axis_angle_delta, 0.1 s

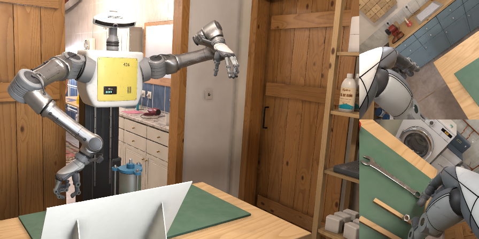R 464 -367 63, -1 0 -100, 0 -100 0, 11, tips 16 31 123, 18 70 124, 7 47 80, -11 44 71. L 521 340 553, 0 0 -100, -100 0 0, 104, tips 9 10 133, 25 -112 135, 7 -113 135, -11 -113 131. Base. Camera 1878 -830 626, -81 56 -16, 56 83 4

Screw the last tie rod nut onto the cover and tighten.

right position: 0.0 0.0 -0.5; rotation: -0.13 -0.39 0.91 1.1; gripper: 0.9; thumb: 0.0 0.2 -0.1; index: 0.0 -0.2 -0.1; middle: 0.0 0.0 0.0; ring: 0.0 0.0 0.0
left position: 0.0 0.0 0.0; rotation: -1.00 -0.03 -0.01 0.1
base: 0.0 0.0 0.0
